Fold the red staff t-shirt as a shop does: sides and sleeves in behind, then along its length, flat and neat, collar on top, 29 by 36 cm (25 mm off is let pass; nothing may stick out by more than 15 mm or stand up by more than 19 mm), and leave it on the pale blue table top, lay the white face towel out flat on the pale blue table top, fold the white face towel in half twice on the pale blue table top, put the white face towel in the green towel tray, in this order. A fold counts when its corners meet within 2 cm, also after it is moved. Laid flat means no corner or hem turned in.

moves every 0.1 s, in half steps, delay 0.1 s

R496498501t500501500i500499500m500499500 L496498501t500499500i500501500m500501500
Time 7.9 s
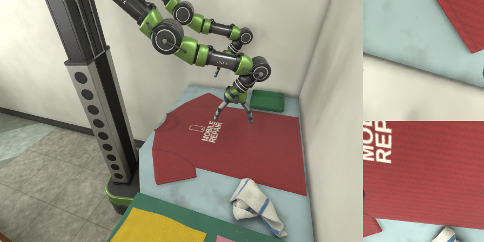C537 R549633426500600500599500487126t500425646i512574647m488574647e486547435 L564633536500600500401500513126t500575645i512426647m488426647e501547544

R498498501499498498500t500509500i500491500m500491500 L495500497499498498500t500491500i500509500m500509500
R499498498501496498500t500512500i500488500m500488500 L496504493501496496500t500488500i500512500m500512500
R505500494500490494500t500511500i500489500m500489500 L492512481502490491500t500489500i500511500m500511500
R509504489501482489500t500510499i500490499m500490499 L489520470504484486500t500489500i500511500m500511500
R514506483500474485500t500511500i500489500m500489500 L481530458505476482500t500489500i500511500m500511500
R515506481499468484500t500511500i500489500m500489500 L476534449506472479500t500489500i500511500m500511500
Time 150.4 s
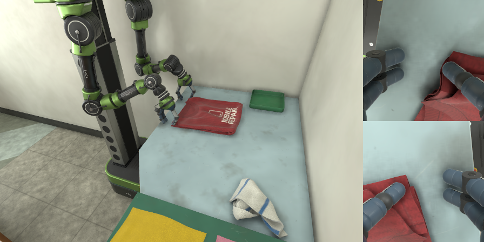C537 R475665468500600499415501553041t500471646i512529646m488528647e378637478 L499664530501600500599499487041t500530646i512472646m488472646e427637593

R508452493 L508454500t500499500
R519440486 L525438499
R533434478 L539434499
R544436472t500501500 L554434498
R549436468 L562438498
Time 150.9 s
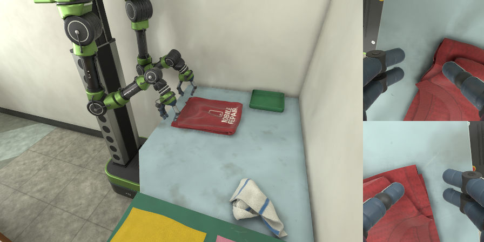C537 R478656466500600500415500553041t500470646i512529646m488528647e386638478 L502655529500600500599500487040t500529646i512472646m488472646e431638587

R549438468 L564438497
R548438467 L564438497
R548438467 L564438497
R548438467 L562440498
R545444470 L558444497
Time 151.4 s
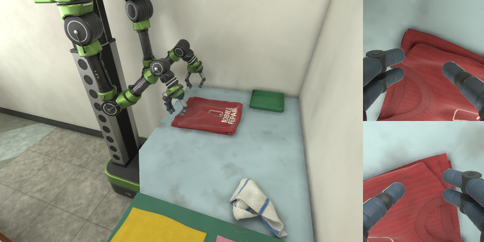C537 R488643459500600500415500553040t500471646i512529646m488528647e405638477 L515643529500600500599500487040t500529646i512472646m488472646e444638575

R540450473 L552450499
R528462481 L539462499
R519472486 L525474501
R508484493 L511486501
hold
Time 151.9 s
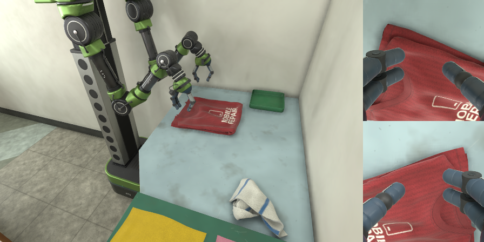C537 R496633454499600500415500553040t500471646i512529646m488528647e419636474 L526633528500600500599500487040t500529646i512472646m488472646e456636567

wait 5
R499500502
hold
hold
R498500501
hold
hold
R508502500 L497502497
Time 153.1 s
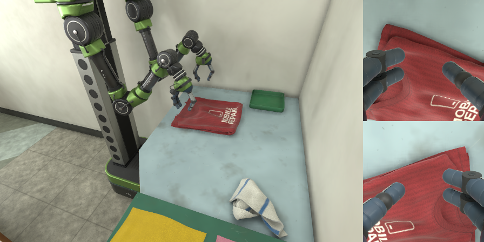C537 R497633454500600500415500553040t500471646i512529646m488528647e420635474 L526633528500600500599500487040t500529646i512472646m488472646e457635567

R522508496 L494508493
R546516492500498500500 L488518487499502498500
R567524488 L482528482499504498500
R583528485499496498500 L479532477499506498500
R587530484499496498500 L476536476499506498500
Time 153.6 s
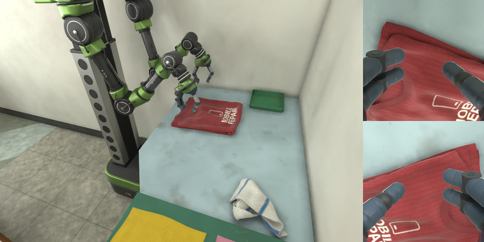C537 R503635453499600500415499552040t500471646i512529646m488528647e423634473 L525635526500600500599500486040t500529646i512472646m488472646e455636568

R589530484499496498500 L476536476499506498500
R589530484 L476536476499506498500
R590530485499496498500 L477536478499506498500
R590530485 L476536476
R590532485501496498500 L477536478499504498500
